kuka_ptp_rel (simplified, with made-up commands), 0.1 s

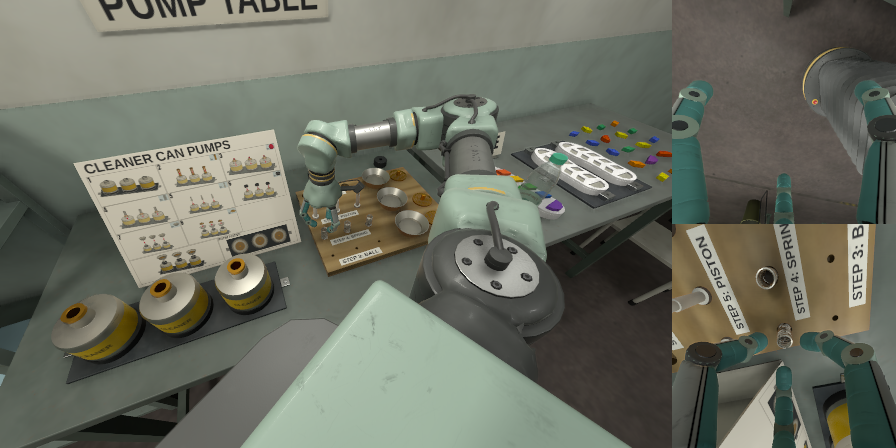R joints 86 74 -96 116 -125 98 87, 394 -393 64, 0 0 -100, -27 96 0, 38, tips 0 -27 146, 23 14 147, -24 13 147. L joints 98 84 -83 134 -122 125 -63, 301 383 188, 0 0 -100, 33 -95 0, 142, tips 0 82 147, 71 -41 147, -71 -41 147. Torso joints 446. Base. Head -50 48. Camera 75 -61 567, 43 -52 -74, -77 -64 0

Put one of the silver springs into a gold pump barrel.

R: PTP_REL {A1 -0.81, A2 -0.13, A3 -0.18, A4 -0.18, A5 -0.18, A6 -1.01, A7 0.49}
R: GRIP(37.0)
R: SET_thumb({thumb_x 0.0, thumb_y 2.0, thumb_z 0.0})
R: SET_index({index_x -2.5, index_y -1.6, index_z -0.5})
R: SET_middle({middle_x 2.3, middle_y -1.0, middle_z -0.3})
